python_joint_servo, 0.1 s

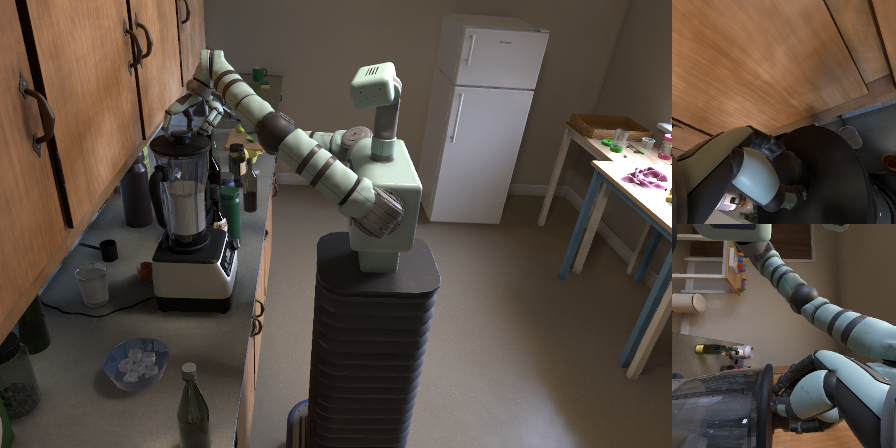R joints 69 38 -12 88 134 -90 -42, 489 -63 519, 47 61 -63, -49 78 39, 2, tips 11 32 104, 18 47 105, 4 47 105. L joints 125 14 -80 38 130 -136 133, 537 -11 524, 1 4 -100, -76 -64 -3, 34, tips 13 -17 104, 17 -63 105, 4 -64 105. Torso joints 412. Base. Camera 212 1310 1036, -7 -86 -50, -100 4 7
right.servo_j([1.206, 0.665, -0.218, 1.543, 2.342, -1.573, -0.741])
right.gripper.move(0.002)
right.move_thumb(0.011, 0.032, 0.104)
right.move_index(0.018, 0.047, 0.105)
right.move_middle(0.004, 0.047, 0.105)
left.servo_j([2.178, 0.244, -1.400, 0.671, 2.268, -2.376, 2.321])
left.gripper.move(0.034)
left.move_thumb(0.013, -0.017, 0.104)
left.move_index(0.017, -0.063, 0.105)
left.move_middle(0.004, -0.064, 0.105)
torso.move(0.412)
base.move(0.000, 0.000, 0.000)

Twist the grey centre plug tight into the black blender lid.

right.servo_j([1.201, 0.662, -0.220, 1.543, 2.339, -1.573, -0.742])
right.gripper.move(0.009)
right.move_thumb(0.020, 0.026, 0.106)
right.move_middle(0.004, 0.048, 0.105)
left.servo_j([2.176, 0.244, -1.400, 0.670, 2.268, -2.375, 2.320])
left.gripper.move(0.019)
left.move_thumb(0.013, -0.027, 0.102)
left.move_index(0.017, -0.056, 0.104)
left.move_middle(0.004, -0.060, 0.104)
